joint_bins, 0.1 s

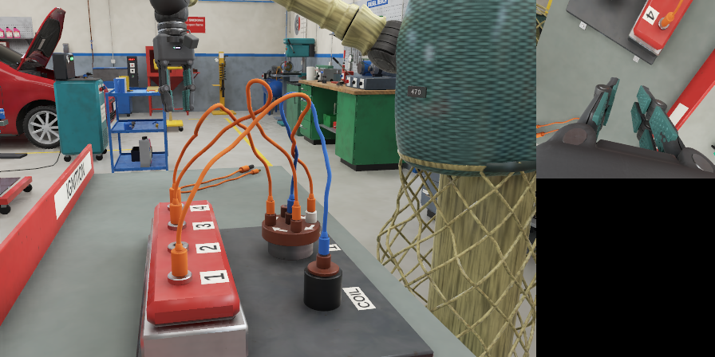R joints 125 36 50 96 -57 -66 -40, 790 -162 278, 1 14 -99, 99 -10 0, 33. Torso joints 720. Base. Camera 1171 864 384, -50 -83 -25, -86 52 0

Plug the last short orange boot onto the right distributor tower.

135 129 120 137 123 127 142 74 128 128 128 128
